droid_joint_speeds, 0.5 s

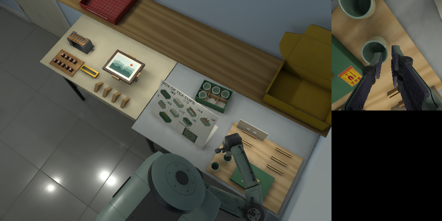R joints 84 106 -71 139 115 -90 90, 516 -53 105, 0 0 -100, 54 84 0, 16. Torso joints 609. Base. Camera 39 -130 1763, 25 30 -92, 65 -76 -7

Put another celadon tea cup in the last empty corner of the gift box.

[-0.01, -0.02, -0.14, 0.05, -0.12, 0.09, 0.02, 0.87, -0.002, 0.000, 0.000, 0.000]
